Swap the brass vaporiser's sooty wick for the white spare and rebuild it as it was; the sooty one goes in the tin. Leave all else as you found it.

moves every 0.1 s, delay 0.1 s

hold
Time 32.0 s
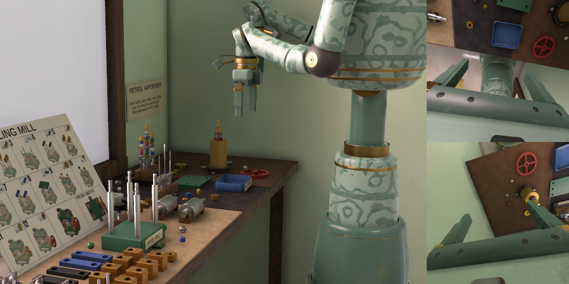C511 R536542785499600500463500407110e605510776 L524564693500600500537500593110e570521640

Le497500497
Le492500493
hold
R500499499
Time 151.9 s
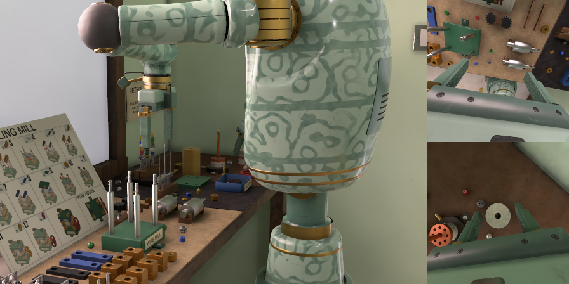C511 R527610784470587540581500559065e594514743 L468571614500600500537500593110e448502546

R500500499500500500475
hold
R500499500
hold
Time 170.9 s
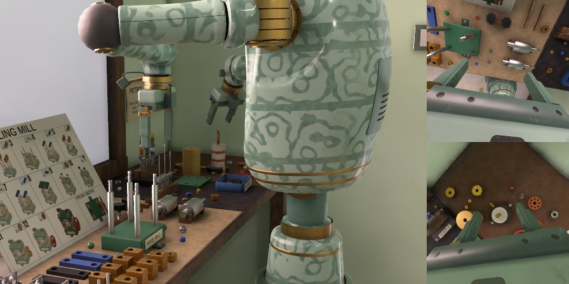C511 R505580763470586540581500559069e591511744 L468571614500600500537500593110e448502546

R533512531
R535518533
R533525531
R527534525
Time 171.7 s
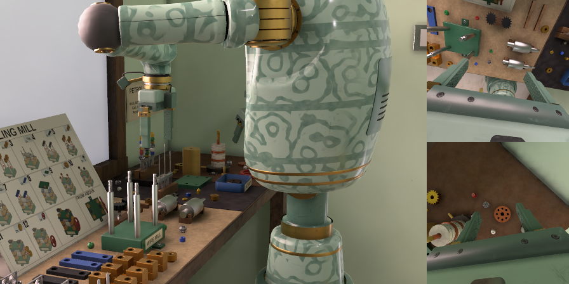C511 R527603784470587540580500559069e594506744 L468571614500600500537500593110e448502546

R500524498
R500511498
R500503499
hold
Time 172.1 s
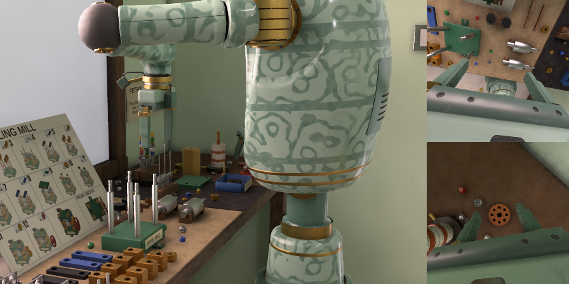C511 R527614784470587540580500559069e593518742 L468571614500600500537500593110e448502546

hold
R499506500
R499512500
R500513500
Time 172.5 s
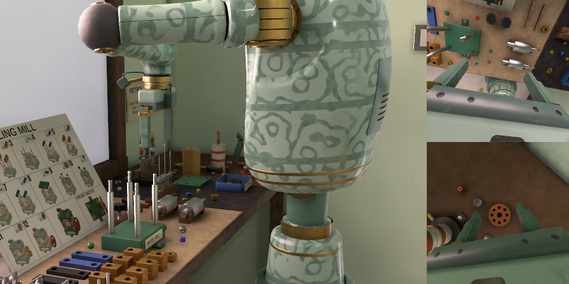C511 R527616784470587540581500559069e593519742 L468571614500600500537500593110e448502546

R500511500
R500507499
hold
hold
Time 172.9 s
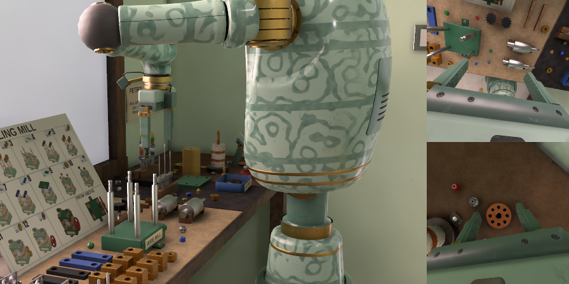C511 R527620784470587540581500559069e592524740 L468571614500600500537500593110e448502546

R500500499500500500472
hold
hold
hold
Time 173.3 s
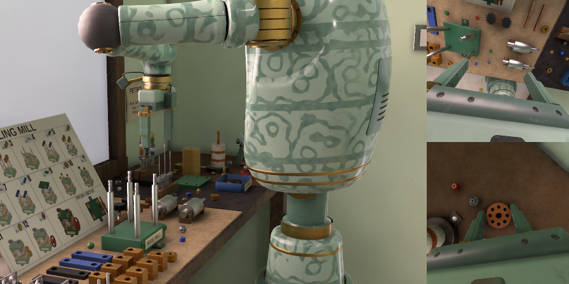C511 R527620784470587540581500559048e592524740 L468571614500600500537500593110e448502546

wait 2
R500493500500500500504
R500484500
R499470500
R498459498
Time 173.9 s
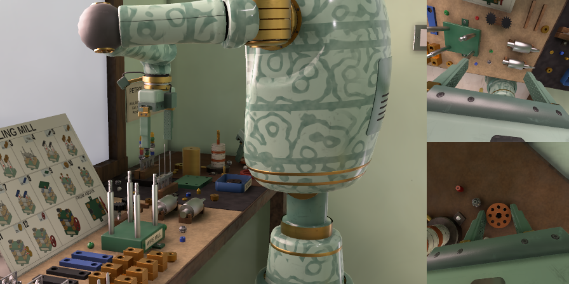C511 R527616784470587540581500559048e593521741 L468571614500600500537500593110e448502546

R494454495
R489454490
R483457484
R478461479
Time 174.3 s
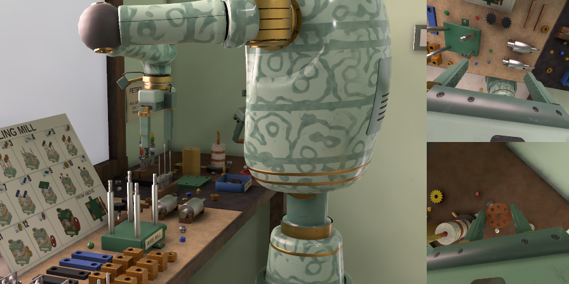C511 R524597781470587540581500559048e594504744 L468571614500600500537500593110e448502546

R473468474
R470473472
R470477472
R473481474
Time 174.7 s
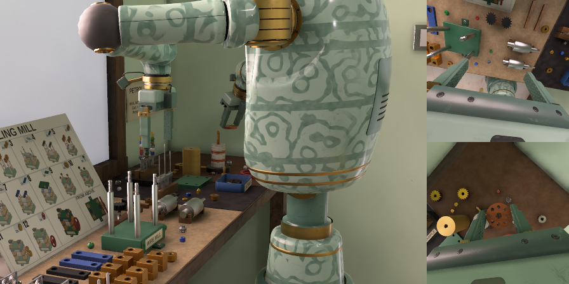C511 R512583770471587540581500559048e593502745 L468571614500600500537500593110e448502546

R479489480
R485497486
R492505492
R497509496
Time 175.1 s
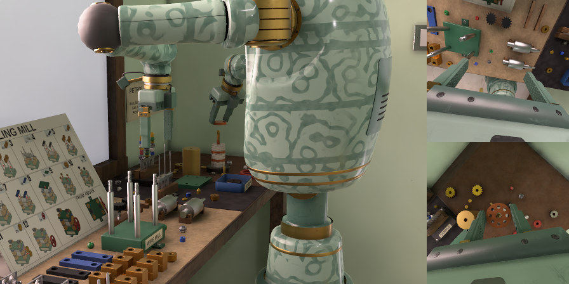C511 R503580762470587540581500559048e590512744 L468571614500600500537500593110e448502546

R500507499
hold
hold
R500499500
hold
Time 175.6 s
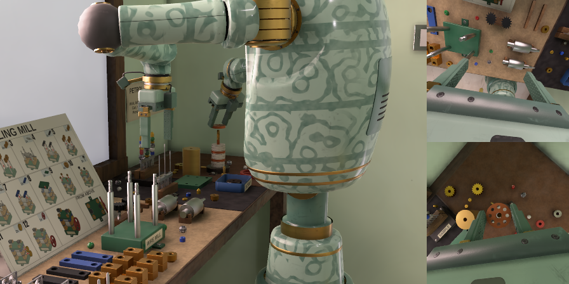C511 R503582761470587540581500559048e589515744 L468571614500600500537500593110e448502546

R500502500
R500505499
R500506499
R500507500
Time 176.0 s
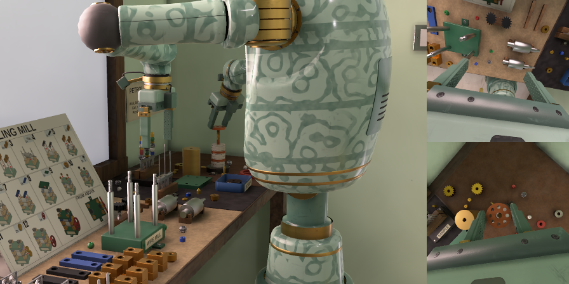C511 R503584761470587540581500559048e589516744 L468571614500600500537500593110e448502546

R501512500
R501518499
R501521499
R500522499
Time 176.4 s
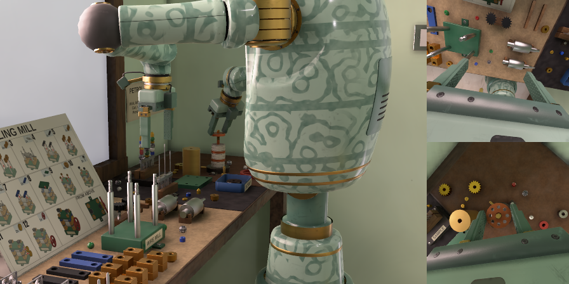C511 R503590761470587540581500559048e589520743 L468571614500600500537500593110e448502546

R500516500
R501509500500500500520
R501504499500500500500
hold
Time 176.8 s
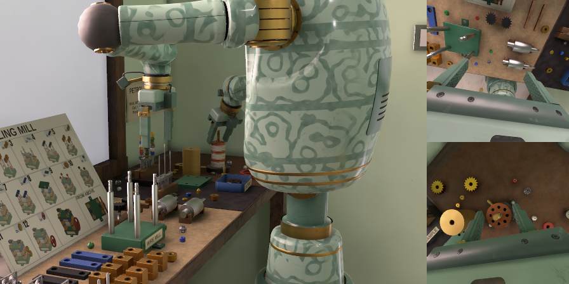C511 R503597761470587540580500559068e588525741 L468571614500600500537500593110e448502546

hold
R500499500
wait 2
R500491500
R500482500
R500470499
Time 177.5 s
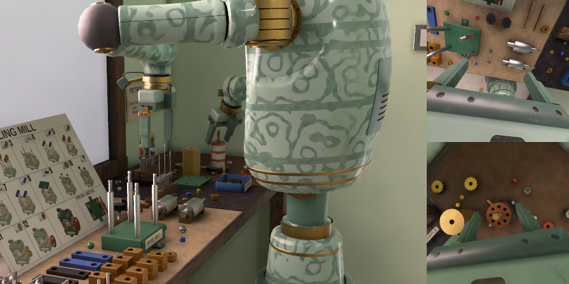C511 R503595761470587540581500559068e588524741 L468571614500600500537500593110e448502546

R499462500500500500510
R496466497498501499500
R492478494495502497500
R484493489489504493500
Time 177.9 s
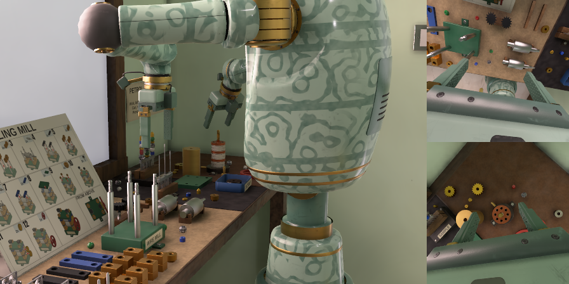C511 R502582761471587540581500559078e589516744 L468571614500600500537500593110e448502546

R475505482484505490500
R467512475480506487500
R464515472478507486500
R469520476482505489500
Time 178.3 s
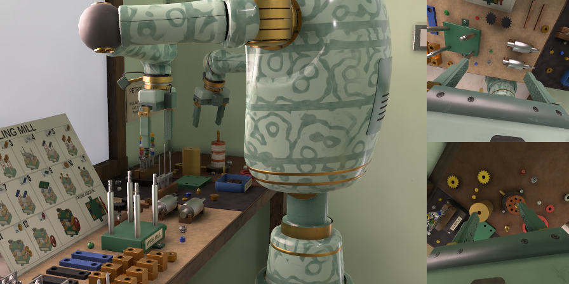C511 R492582753486597520585501553078e573529741 L469571614500600500537500593110e448502546

R479526483488503492500
R491525491493502496500
R498519496
R500510499500500500500
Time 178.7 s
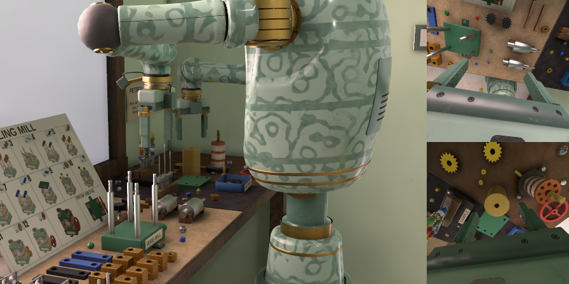C511 R482592746500600500588500548078e555537736 L468571614500600500537500593110e448502546

hold
hold
R501500500
R501501500
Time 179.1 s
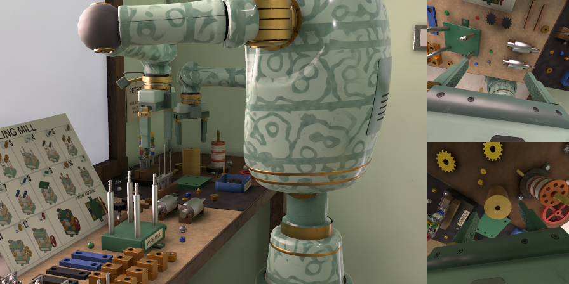C511 R482595746500600500588500548078e554538735 L468571614500600500537500593110e448502546

R500505500
R500512500500501500500
R500521499
R500527499
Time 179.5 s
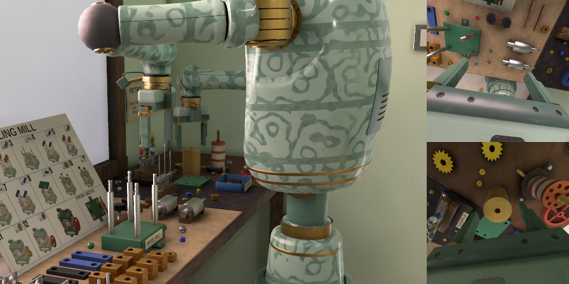C511 R482599746500600500588500547078e554539734 L468571614500600500537500593110e448502546

R500522500
R501514500
R501507500
hold
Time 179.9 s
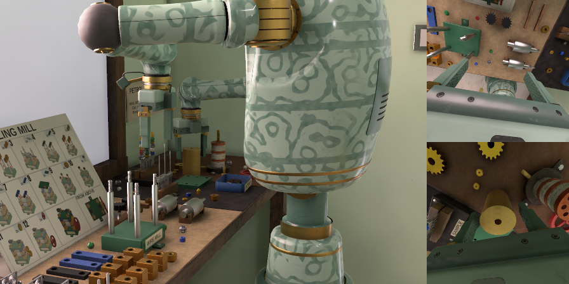C511 R482607746500600500588500547078e553543732 L468571614500600500537500593110e448502546

hold
R500499499500500500472
hold
R500499500
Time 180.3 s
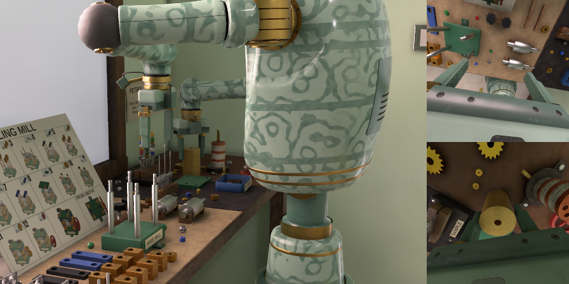C511 R482608745500600500588500547057e553543731 L468571614500600500537500593110e448502546

hold
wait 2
R500491500
R500480500
R501464501
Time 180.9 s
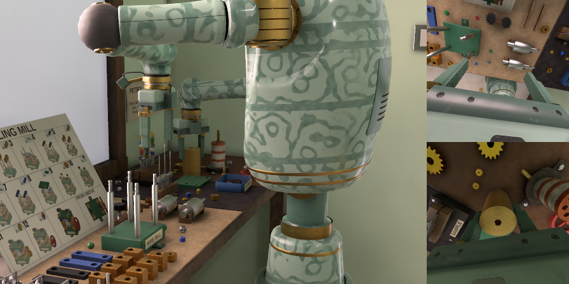C511 R482606745500600500588500547058e553542732 L468571614500600500537500593110e448502546

R503452501
R508447505
R515448510
R524453516
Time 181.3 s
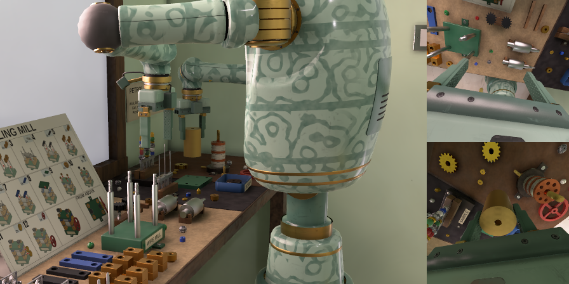C511 R484588746500600500588500547058e556535737 L468571614500600500537500593110e448502546

R531460520
R535467522e531478511
R534473521
R526484517
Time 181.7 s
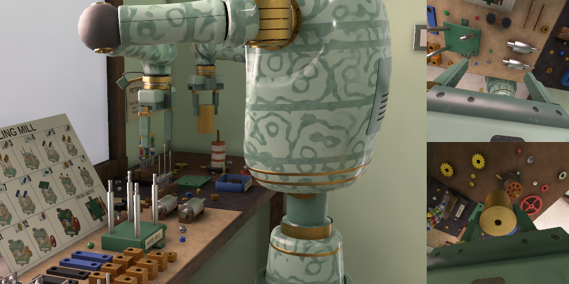C511 R496571754500600500588500547058e567524744 L468571614500600500537500593110e448502546

R517498511
R510515506
R505527502
R501528500
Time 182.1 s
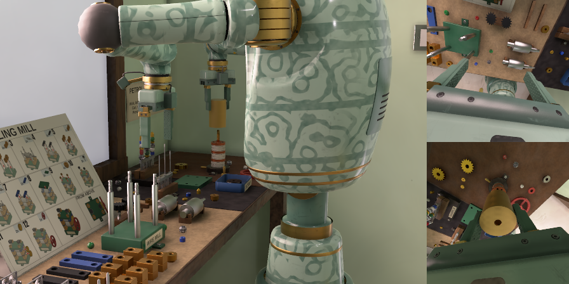C511 R504571760500600500588500547058e575520745 L468571614500600500537500593110e448502546

R500521500
R501510500
hold
R500498499
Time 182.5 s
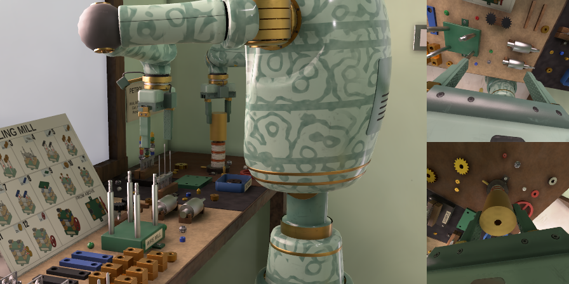C511 R504580760500600500588500547058e575524743 L468571614500600500537500593110e448502546

hold
hold
hold
R500501500
R500504500
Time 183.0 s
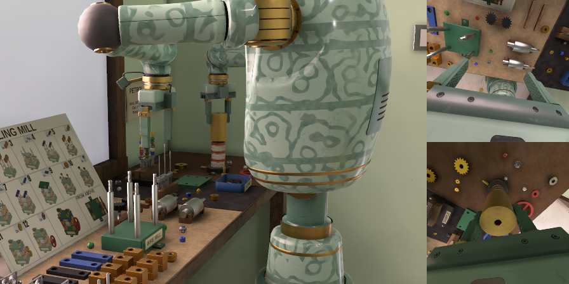C511 R504580760500600500588500547058e575524743 L468571614500600500537500593110e448502546

R500508500
R501511500
R501513500
R501513499
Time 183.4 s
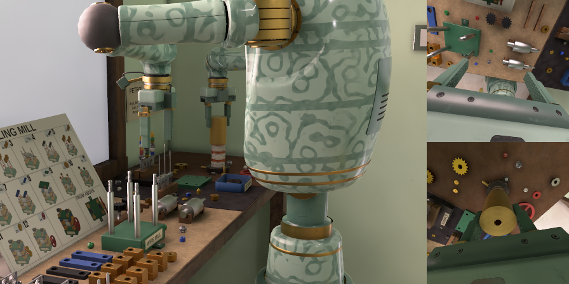C511 R504584760500600500588500547058e575526743 L468571614500600500537500593110e448502546

R500512499
R500512500
R501513499
R501513499
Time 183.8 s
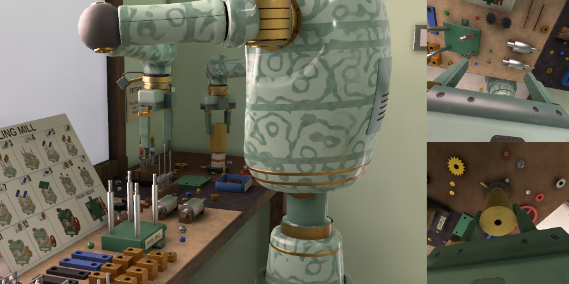C511 R504590760500600500588500547058e574529741 L468571614500600500537500593110e448502546

R500513500
R500513500
R501515499
R501517499
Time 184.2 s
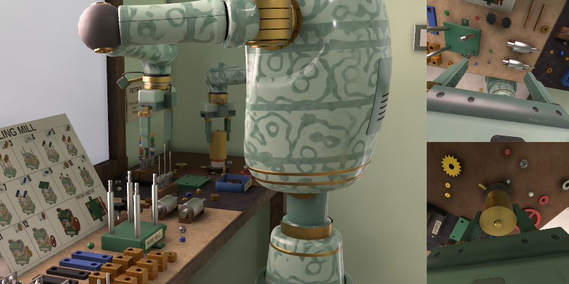C511 R504597760500600500588500547058e573532740 L468571614500600500537500593110e448502546

R500513500
R500508500500500500520
hold
R501500500
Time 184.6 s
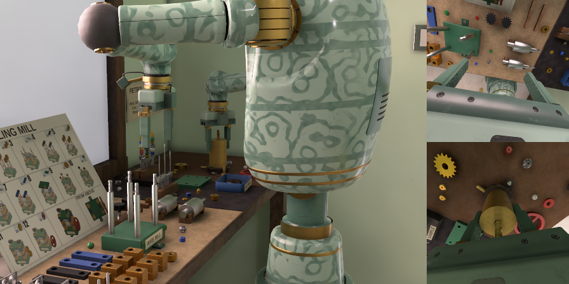C511 R504603760500600500588500547058e572535738 L468571614500600500537500593110e448502546

hold
hold
hold
R500491499
R500481499
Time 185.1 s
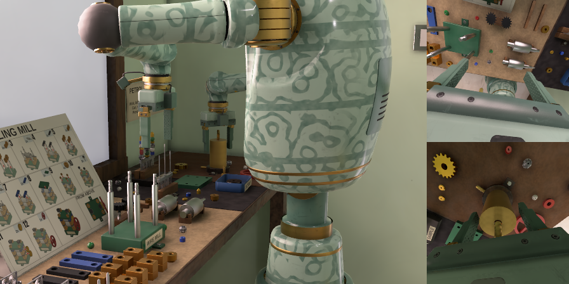C511 R504603760500600500588500547078e572535738 L468571614500600500537500593110e448502546

R500467500
R500457500500500500466
R502458500
R505466501
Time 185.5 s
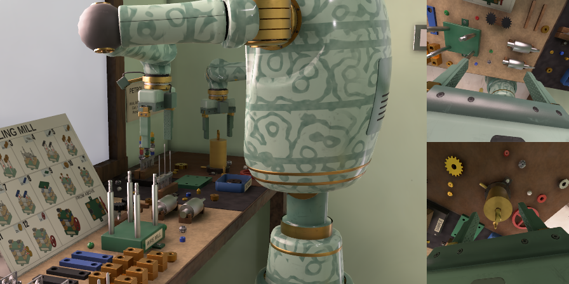C511 R504590760500600500588500547078e574529742 L468571614500600500537500593110e448502546

R513481502
R523495504
R537505506
R547512507
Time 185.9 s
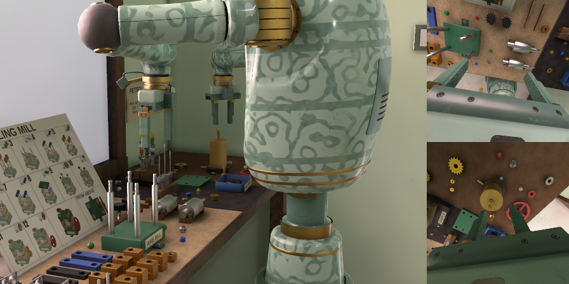C511 R510582761500600500588500547044e580521744 L468571614500600500537500593110e448502546

R550517508500499500500
R547523507
R539533506
R529542505
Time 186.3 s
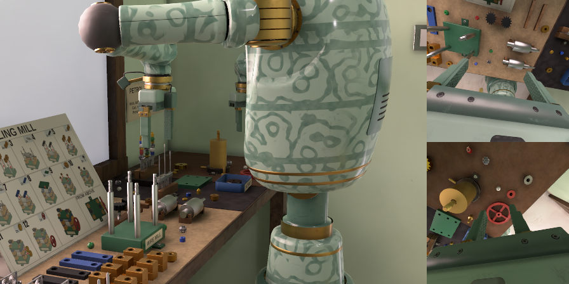C511 R530589764500600500588500548044e593503745 L469571614500600500537500593110e448502546

R518548503
R509548501
R503538499
R500525499
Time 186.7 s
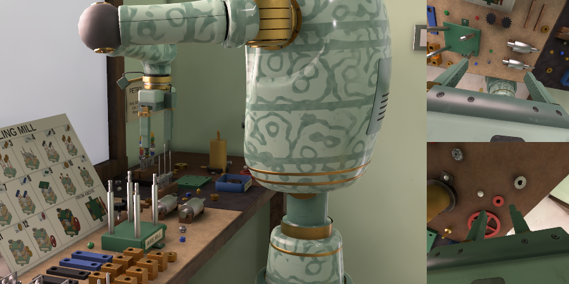C511 R539609766500600500588500548044e593512743 L468571614500600500537500593110e448502546

R500512500
R500503500
hold
hold
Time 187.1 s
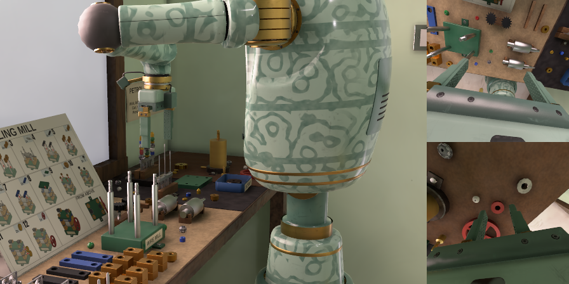C511 R539616766500600500588500547044e593519742 L468571614500600500537500593110e448502546

R500505500
R500510500
R500512500
R500511499
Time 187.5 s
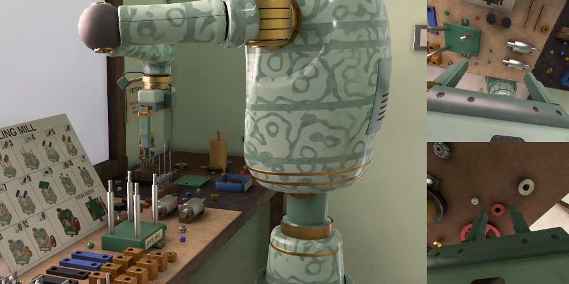C511 R539619766500600500588500547044e592521741 L468571614500600500537500593110e448502546

R500506499
hold
hold
R500500500500500500477
hold
